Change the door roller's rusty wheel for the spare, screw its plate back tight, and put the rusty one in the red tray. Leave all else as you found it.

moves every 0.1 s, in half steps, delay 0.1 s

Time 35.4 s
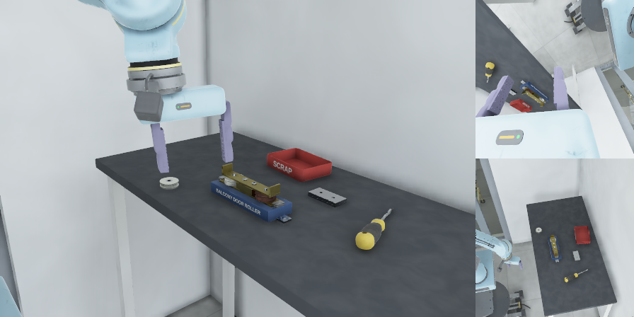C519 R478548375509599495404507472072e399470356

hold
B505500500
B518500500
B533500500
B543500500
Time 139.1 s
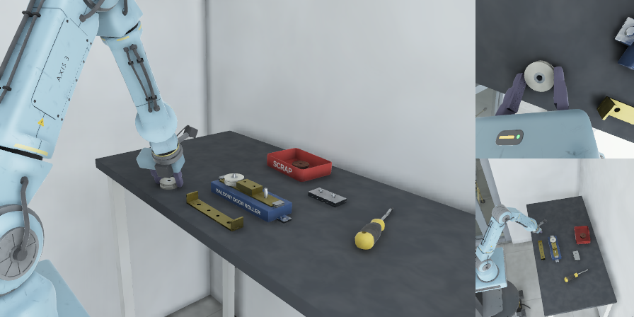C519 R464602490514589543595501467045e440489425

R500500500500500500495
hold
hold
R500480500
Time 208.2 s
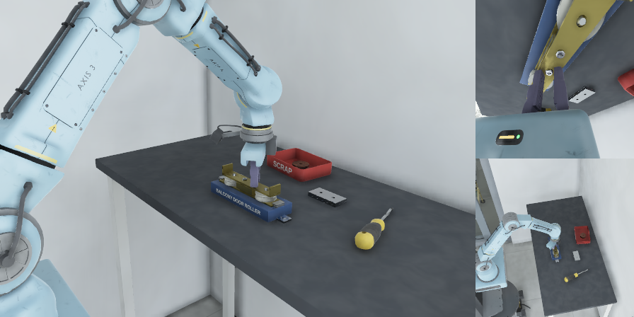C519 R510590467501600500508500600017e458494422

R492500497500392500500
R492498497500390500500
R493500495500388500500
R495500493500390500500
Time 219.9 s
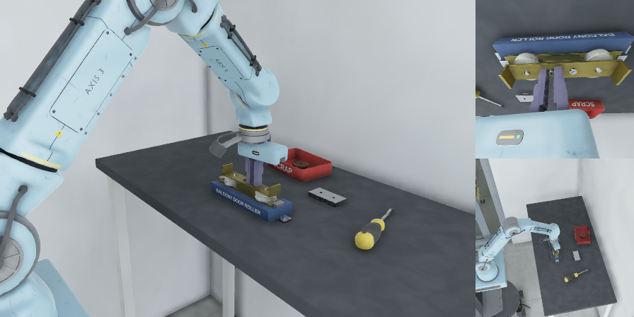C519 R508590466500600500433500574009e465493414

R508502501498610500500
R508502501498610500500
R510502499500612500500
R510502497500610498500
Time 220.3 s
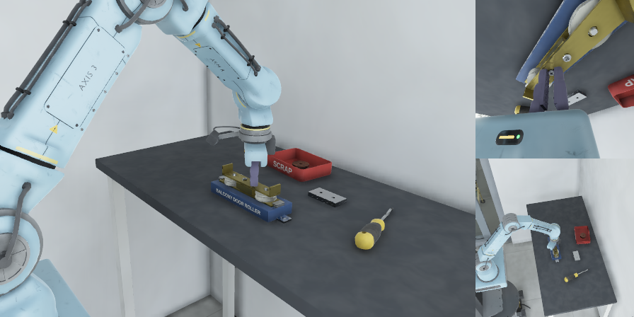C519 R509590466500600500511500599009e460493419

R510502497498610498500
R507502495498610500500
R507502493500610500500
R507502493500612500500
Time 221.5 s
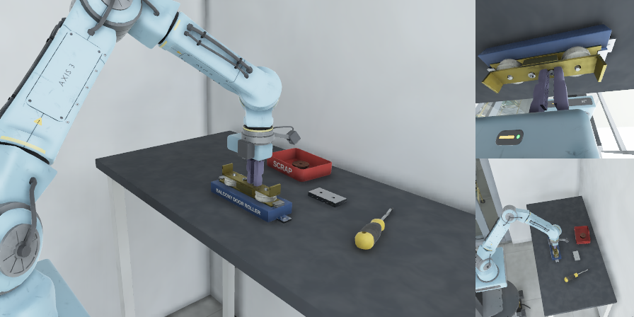C519 R510590464499600500561501421009e444500437

R501504496500508498500
hold
hold
R500500500500500500500
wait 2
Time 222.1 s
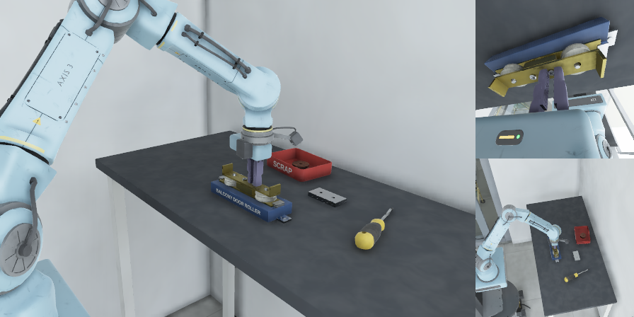C519 R510590464500600501555501416009e443500438

hold
R500500500500500500507
hold
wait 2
R500496498
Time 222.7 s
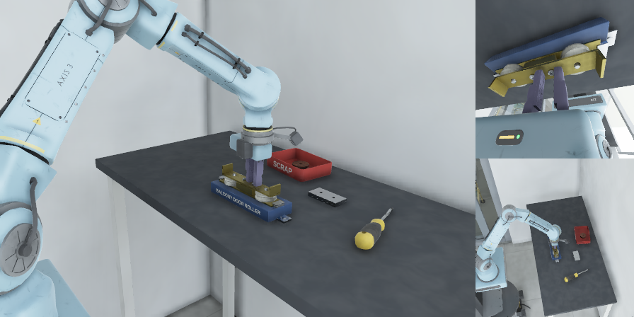C519 R510590464500600501555501416016e443500438

R503480495498498500500
R510460488502496502531
R525442478517490508500
R542436466530482512500
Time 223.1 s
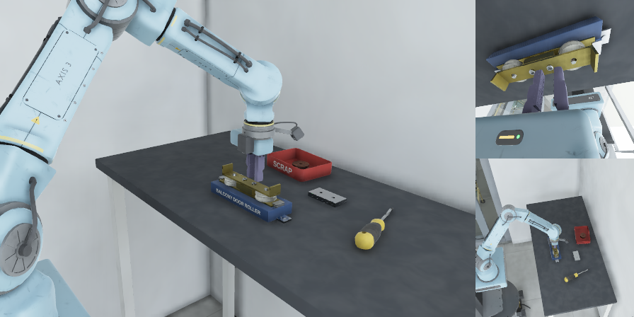C519 R511586463500600501556501417019e443498436

R556446455542478508500
R564462452549478503500
R571474447552480495500
R577484444552482484500
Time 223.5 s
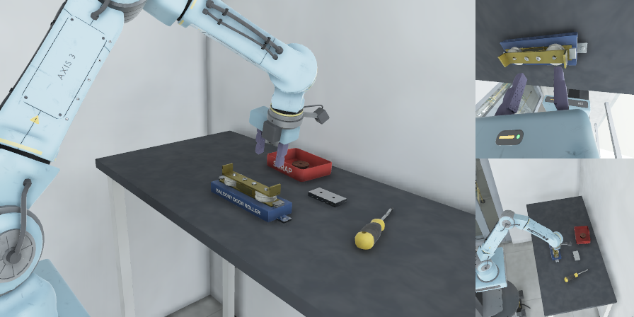C519 R522574454492595529567527431047e455491419

R580492442551488474500
R586504437549494465500
R586516437544498457500
R582528438534506453500
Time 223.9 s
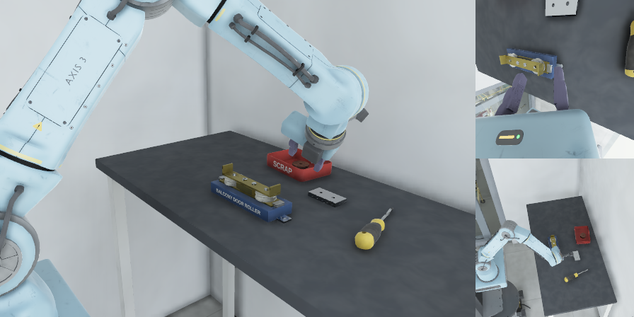C519 R540573441504578562579536450047e469490402

R580536438525512450500
R573544443517514451500
R569548446510516454500
R555542458505516463500
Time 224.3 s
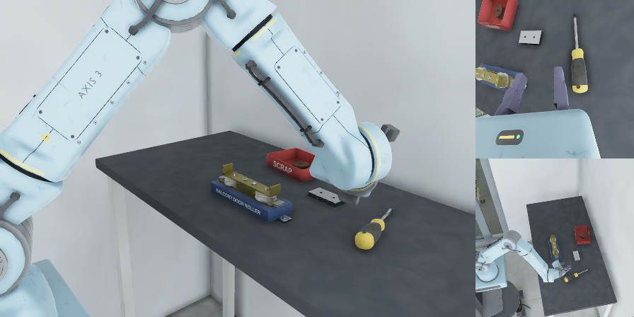C519 R557580427533557575585516450047e481495392

R534530473501512476500
R516516488500506488500
hold
hold
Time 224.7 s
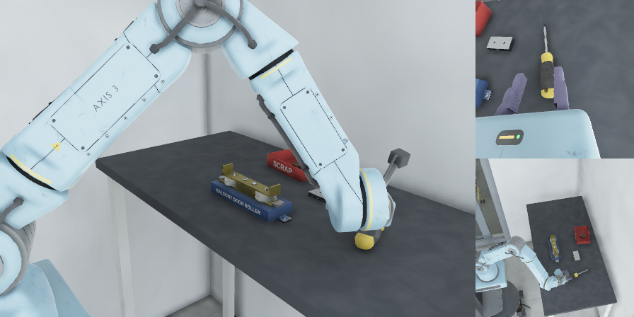C519 R566587420550547572582500443047e487501390

hold
hold
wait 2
R503516506
R505536509
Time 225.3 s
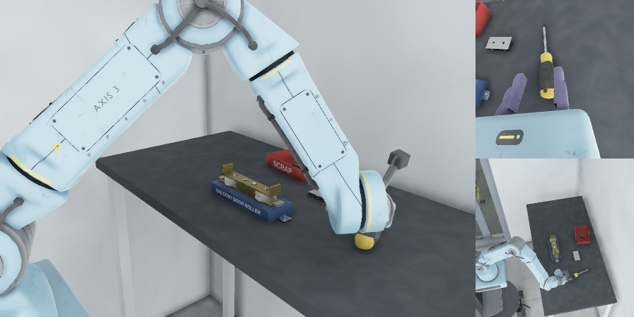C519 R566587420550547572582500443047e487501390

R506550511
R505552509
R503544510
R499532508
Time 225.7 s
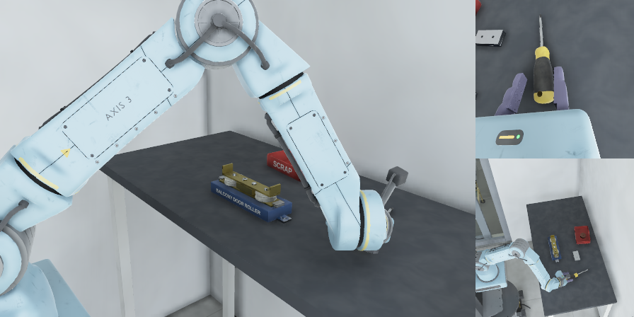C519 R567596422550547572582500443047e493507392

R497516507
R496504503
R496500503
R498500500
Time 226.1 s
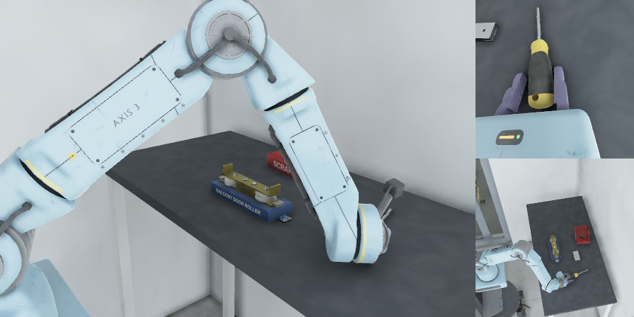C519 R567601424550547572582500443047e495510394

hold
R500500500500500500460
R500500500500500500460
R500500500500500500460
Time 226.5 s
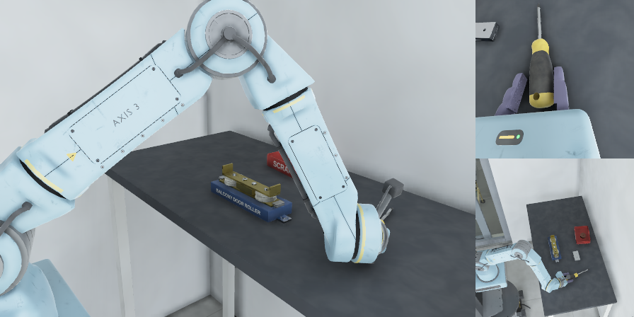C519 R567601424550547572582500443047e494510394

R500500500500500500461
hold
hold
hold
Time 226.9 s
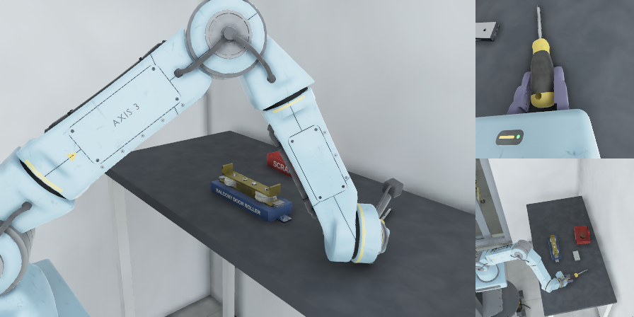C519 R567601424550547572582500443033e494510394

hold
R502480500
R502458500
R501430496497492494500
R505420491492482487500
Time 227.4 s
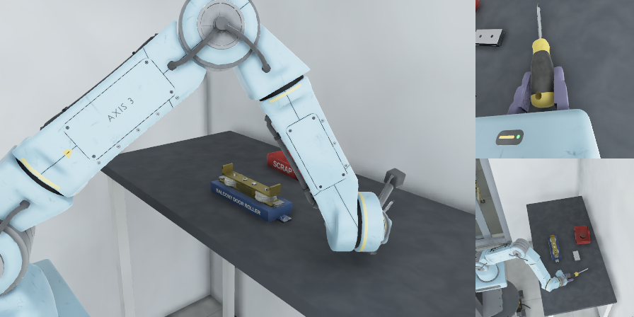C519 R567594424550547573583499444033e492507393

R514434486486466476500
R520458485483450464500
R524468486482444456500
R521468495482444456500
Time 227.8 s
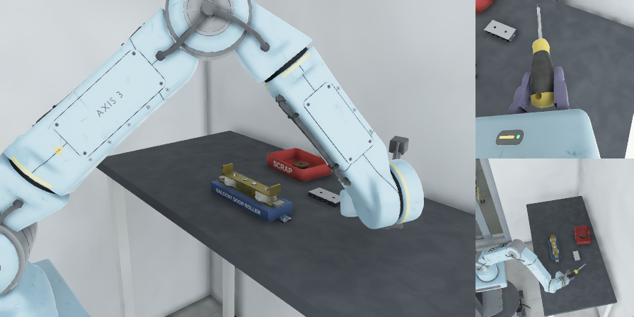C519 R570582421537547580593475472033e490502387

R519466505484446456500
R516464512485444454500
R511462519487446453500
R508458525489448453500
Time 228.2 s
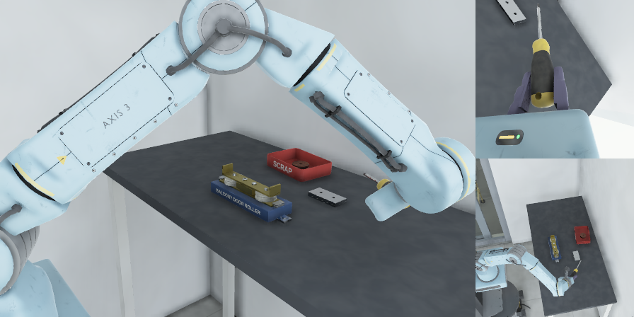C519 R574574422518548586581443516033e495506382

R503454532489446453500
R497456537489446453500
R490456542491446453500
R480454545493446452500
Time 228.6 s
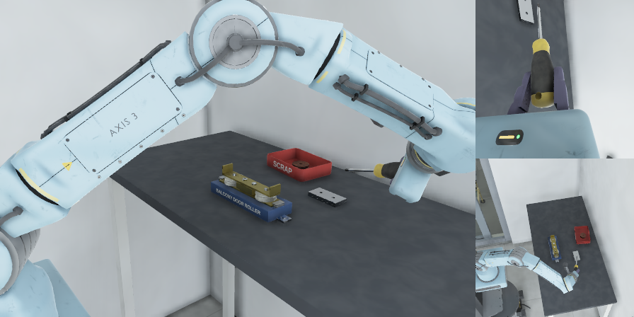C519 R574564429500553585542423548033e497509381

R472456546495446454500
R465456550495444452500
R459458550495442452500e486490526
R449458552497444454500
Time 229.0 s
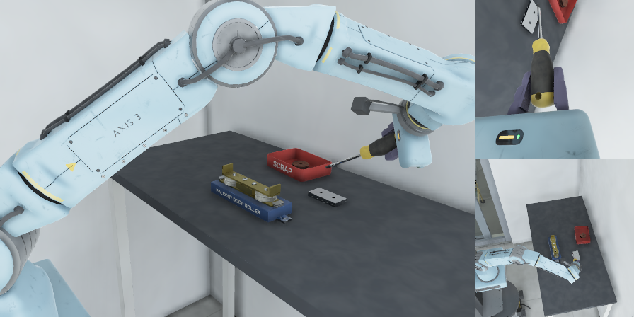C519 R567555440485560579489420559033e497509384

R440462549497444454500
R434464548499442454500
R428468545500442456500
R423474541498442456500
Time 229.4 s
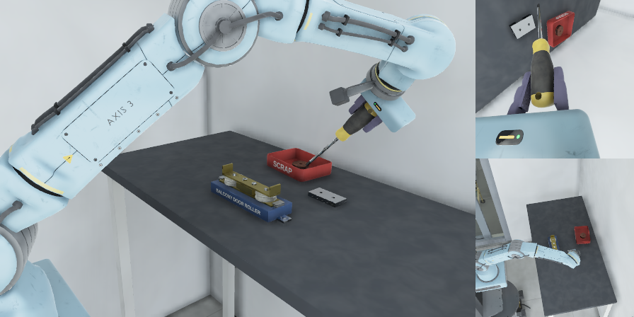C519 R554547451475568568439434544033e491504389

R415478539498442456500
R408482536500440456500
R405486530500440456500
R402490524498440458500
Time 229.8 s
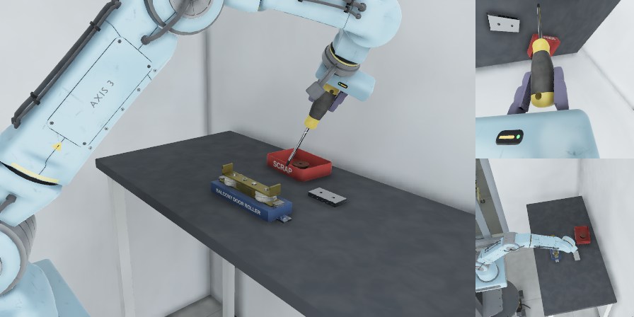C519 R535542459472578555408461509033e480494391

R402498520498440460500
R401504516498440460500
R410512509497448464500
R424522505496454470500
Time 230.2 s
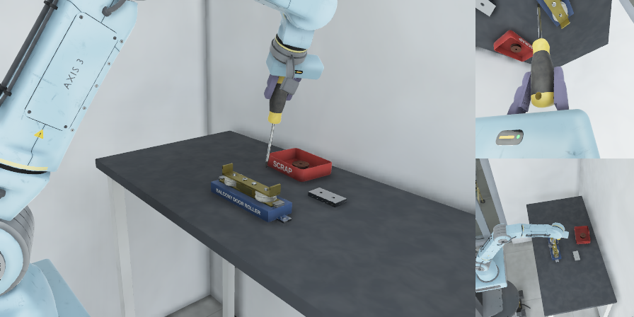C519 R514542463476588542406490466033e465484391

R454530503497472482500
R484532500
R500520498
R502506500500500500500
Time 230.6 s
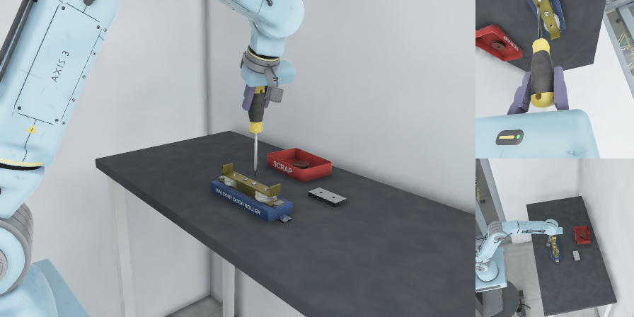C519 R505549464479591537413500451033e458481391

hold
R500500500
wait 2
R498504498
R495508497
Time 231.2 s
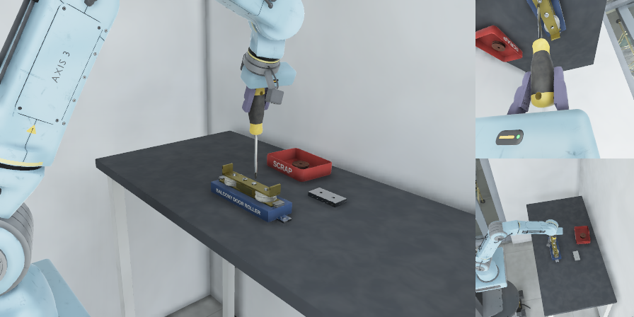C519 R505549464479591536413500451033e459481391

R497510496
R500510498
R500508500
R500508500
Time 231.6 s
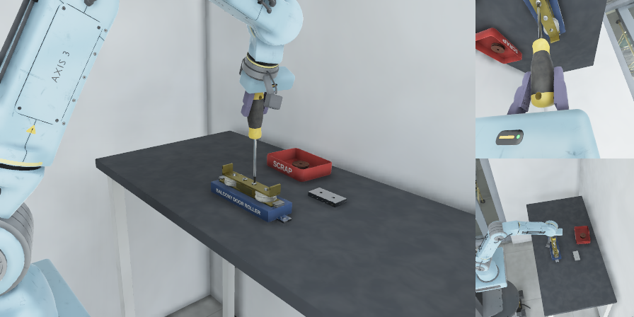C519 R505551463479591536413500451033e459481391

R500510500
R498512500500504498500
R498512502500522500500
R499512508498544502500
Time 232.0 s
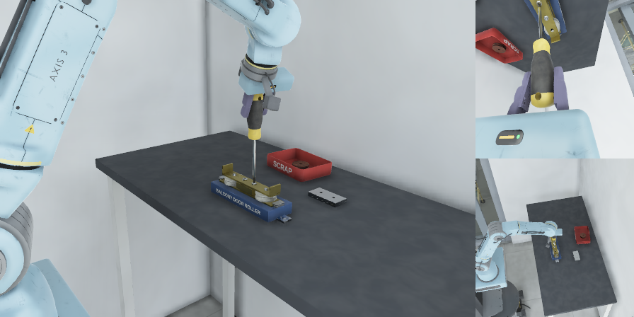C519 R505552463482591538411502454033e458480390

R499512510498554502500
R500512512496554503500
R499512510498556502500
R499512510498556502500
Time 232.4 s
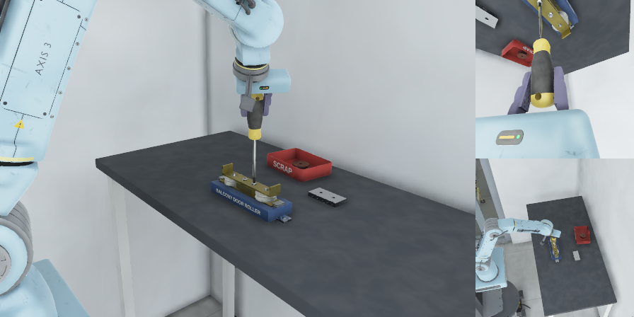C519 R505552465498590543400501492033e452478390

R501512510498556502500
R504512512499556504500
R506512511499556504500
R508512511499556504500
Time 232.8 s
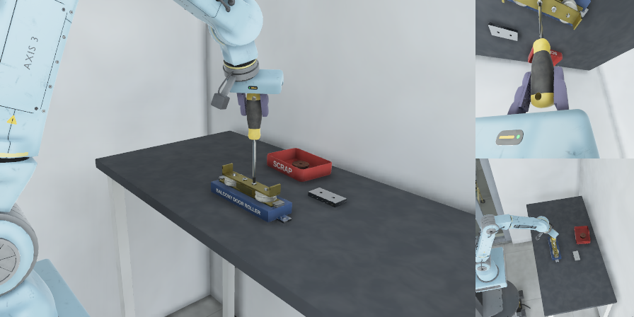C519 R505552467515590540405502533033e445476392

R507512507501556504500
R505514509500556502500
R507512507500554502500
R509510507501556504500
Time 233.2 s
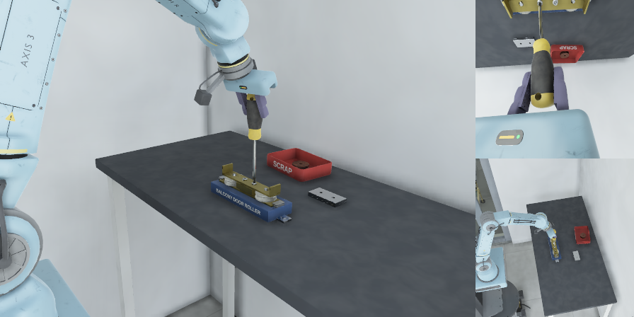C519 R507552469530591530427502568033e440476397

R511510505503556504500
R508512503502556502500
R510512503502558502500
R510512503502558502500
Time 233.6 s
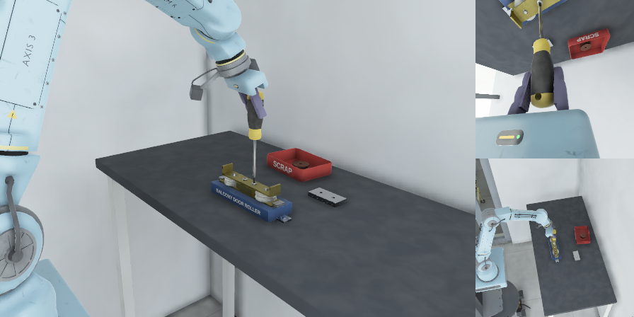C519 R509552469540590516461501592033e437477404

R510512503502556502500
R512512500502556502500e493520548
R510512501502544502500
R506512501502532500500
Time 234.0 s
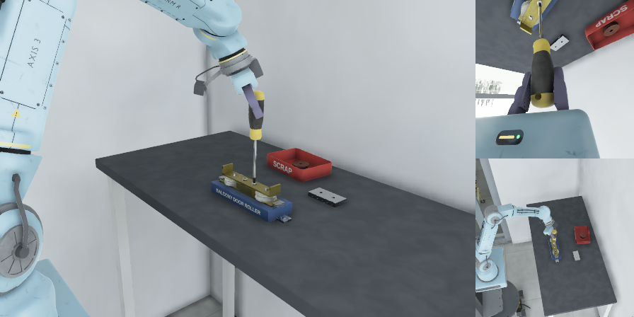C519 R511552470542591500498501600033e436481412

R500500500500500500500
hold
hold
hold
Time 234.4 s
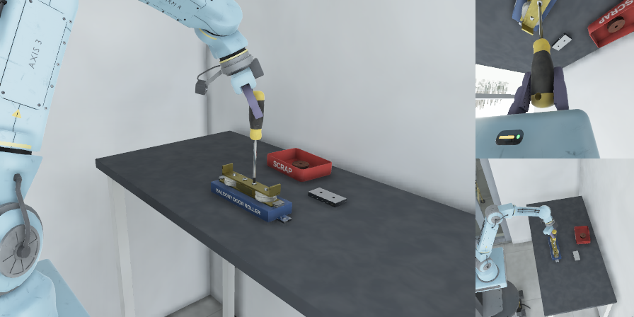C519 R511552469542591499500501600033e435481414

hold
R500498500
R500488502500496500500
R496478503500488500500
R490482503500466500500
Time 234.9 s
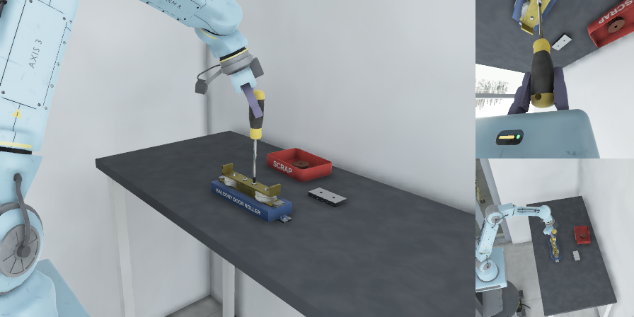C519 R511551470542591499499502600033e435481414

R486492502502442502500
R482496505502430502500
R482496505502428502500
R482498503502428502500
